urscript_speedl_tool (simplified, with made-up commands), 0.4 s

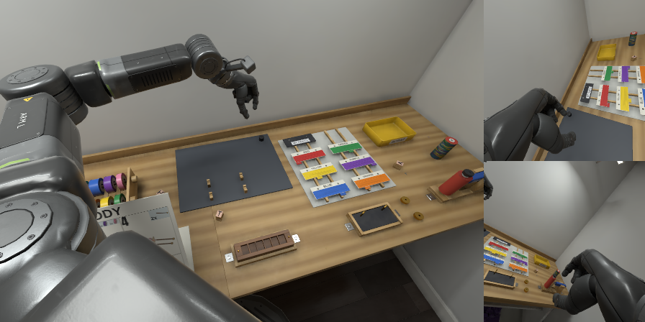R 527 335 20, 7 82 57, 10 -57 81, 22, tips 15 21 125, 15 72 126, 6 44 74, -10 40 66, -21 39 59. L 26 407 542, 22 97 -13, -52 0 -85, 20, tips 15 -22 124, 15 -72 126, 6 -43 74, -10 -40 66, -21 -39 59. Base. Head 32 50. Camera 668, 0 77 64, 100 0 0

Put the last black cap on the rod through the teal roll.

right: speedl(in_tool([0.001, 0.000, -0.001, 0.00, 0.00, 0.00]), a=5)
right: rq_move(198)
right: set_thumb([0.000, 0.000, 0.000])
right: set_index([0.000, 0.000, 0.000])
right: set_middle([0.000, 0.000, 0.000])
right: set_ring([0.000, 0.000, 0.000])
right: set_little([0.000, 0.000, 0.000])
left: speedl(in_tool([-0.014, -0.029, 0.037, 0.03, -0.20, 0.08]), a=5)
left: rq_move(201)
left: set_thumb([0.000, 0.000, 0.000])
left: set_index([0.000, 0.000, 0.000])
left: set_middle([0.000, 0.000, 0.000])
left: set_ring([0.000, 0.000, 0.000])
left: set_little([0.000, 0.000, 0.000])
set_base([0.000, 0.000, 0.000])
set_head([0.00, 0.00])
